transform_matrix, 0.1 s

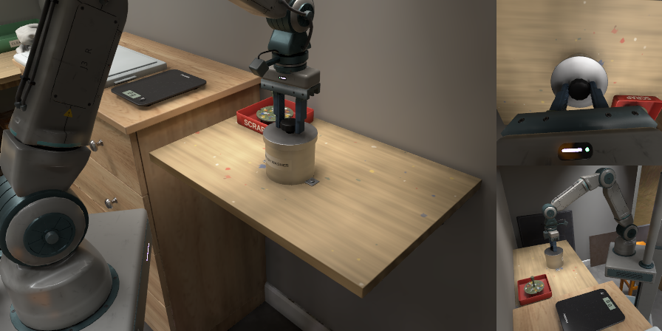R 479 282 116, 0 -1 -100, -68 73 -1, 38. Base. Camera 316 -531 525, 8 85 -52, 99 -12 -5
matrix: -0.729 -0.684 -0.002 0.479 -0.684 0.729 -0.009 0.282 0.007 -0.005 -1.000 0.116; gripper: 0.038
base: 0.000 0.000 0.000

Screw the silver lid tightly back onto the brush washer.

matrix: -0.747 -0.665 -0.002 0.479 -0.665 0.747 -0.009 0.281 0.008 -0.005 -1.000 0.116; gripper: 0.058
base: 0.000 0.000 -0.001
